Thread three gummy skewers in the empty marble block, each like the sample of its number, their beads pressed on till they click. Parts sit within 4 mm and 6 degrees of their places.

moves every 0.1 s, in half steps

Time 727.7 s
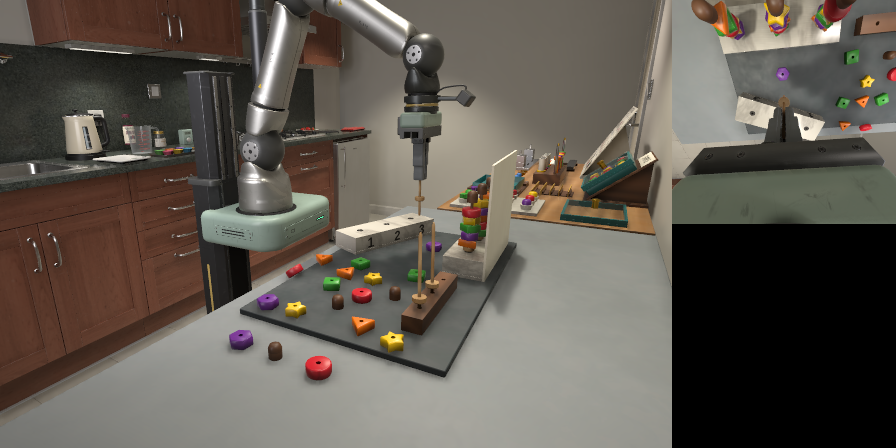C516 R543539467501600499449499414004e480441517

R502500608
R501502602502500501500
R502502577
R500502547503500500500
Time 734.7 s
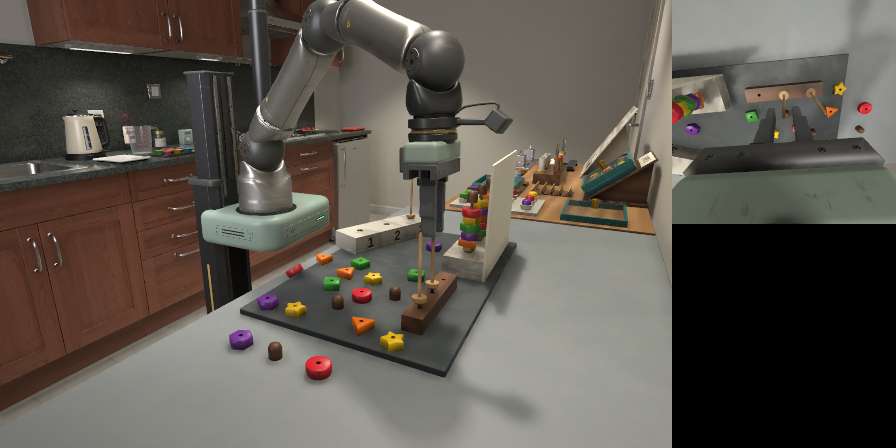C516 R536549397502600494449496414024e497465480

R503550497
R500538497
R500526497
R500514500
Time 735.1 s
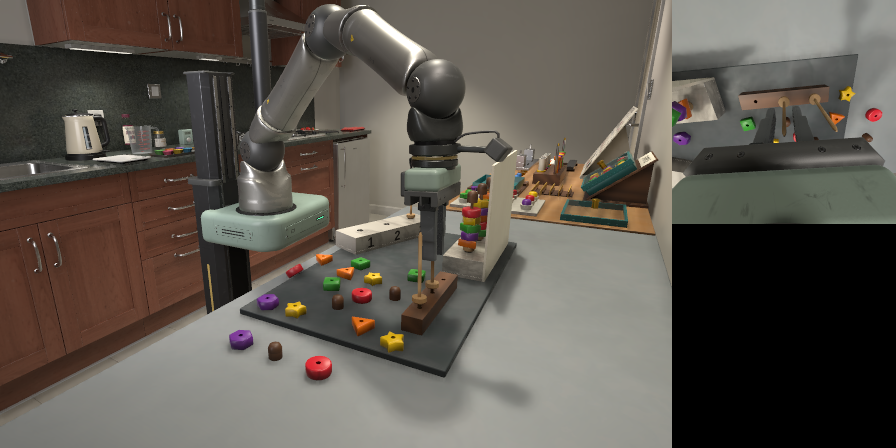C516 R536556397502600494449496414024e498468478

R500508500
hold
hold
R500500500502500501476
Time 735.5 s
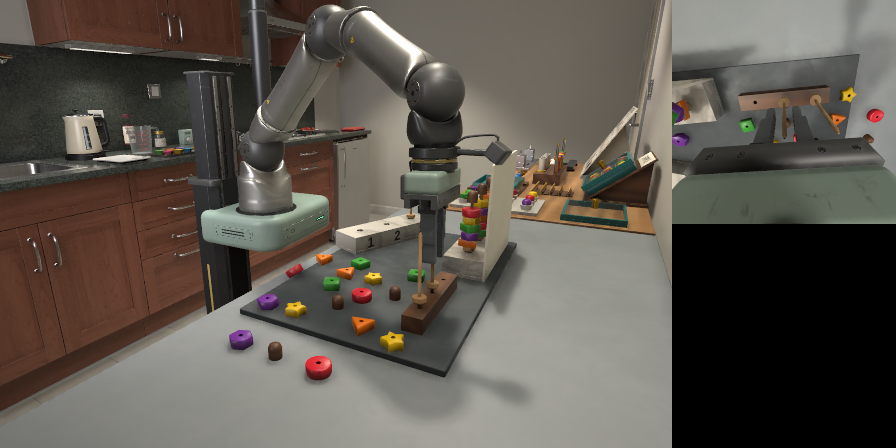C516 R536557397502600494449496414019e499468478

hold
R500500500500500500500
R500500500
hold
